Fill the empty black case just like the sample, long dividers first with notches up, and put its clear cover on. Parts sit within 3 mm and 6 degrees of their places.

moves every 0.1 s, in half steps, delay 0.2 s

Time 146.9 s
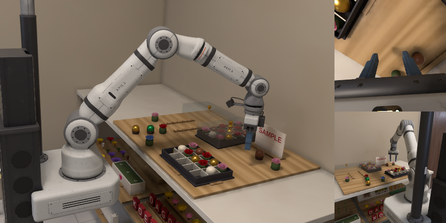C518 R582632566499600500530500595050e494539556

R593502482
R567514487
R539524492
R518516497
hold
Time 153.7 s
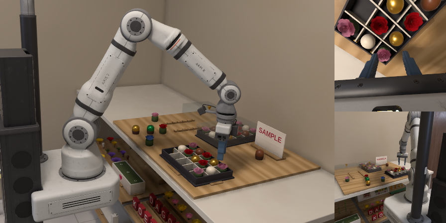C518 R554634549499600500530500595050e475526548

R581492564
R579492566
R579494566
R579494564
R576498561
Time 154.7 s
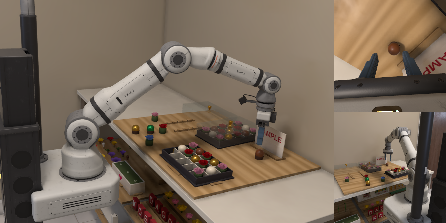C518 R595633581499600500530501595050e506553563

hold
hold
R498512499
R498526499
R499532498
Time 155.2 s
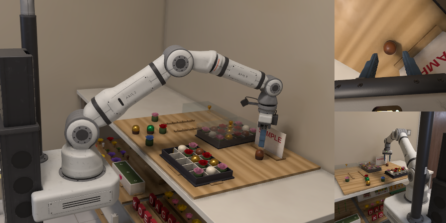C518 R596635582500600500530500595050e508555564

R500534500
R500530500
R500522500
R500510500
hold
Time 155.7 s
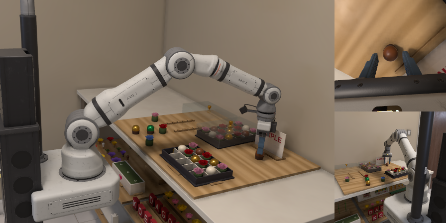C518 R596643582499600500530500595050e510557564

hold
hold
hold
R500500500500500500478
hold
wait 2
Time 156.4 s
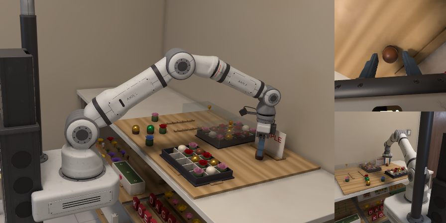C518 R596645582500600500530500595046e510557564

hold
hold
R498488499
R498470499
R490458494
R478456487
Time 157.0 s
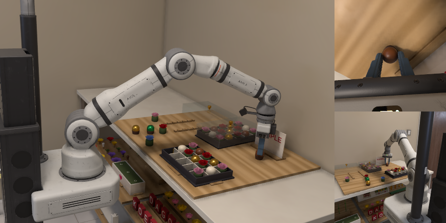C518 R596644582500600500530500595032e510557564

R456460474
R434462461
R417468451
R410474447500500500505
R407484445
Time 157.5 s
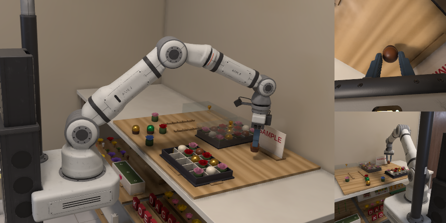C518 R587633577500600500530500595033e500545561

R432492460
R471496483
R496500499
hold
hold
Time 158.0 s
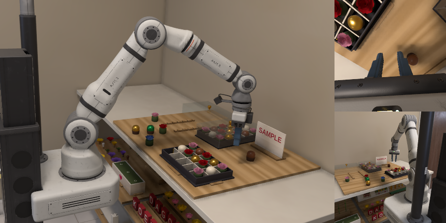C518 R568629566501600500530499595028e484532555

R510502506500500500522
R522506515
R538510525
R550510533
R557514537
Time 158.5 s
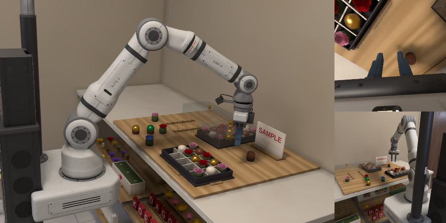C518 R570630568500600500530500595030e486533556

R555516537
R543516530
R530514519
R515508509
hold
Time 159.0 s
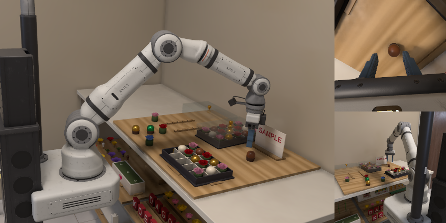C518 R584634577500600500530500595050e498543561

hold
hold
R499512498
R501526498
R501534498
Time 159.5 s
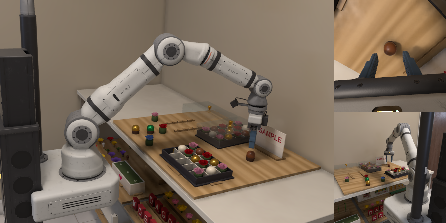C518 R586635578500600500530500595050e500545561

R500534500
R500528500
R500522500
R500512500
R500504500
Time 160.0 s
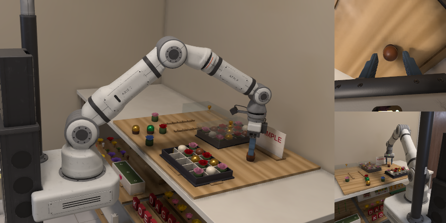C518 R586643578500600500530500595050e502547562

hold
hold
R500500500500500500478
hold
hold
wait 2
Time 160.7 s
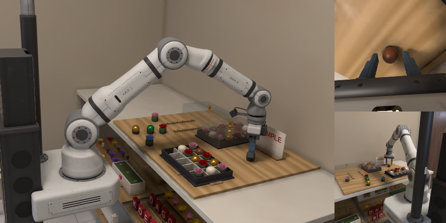C518 R586645578500600500530500595045e503548562

hold
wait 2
R499488498
R499470498
R490458494
R476454486
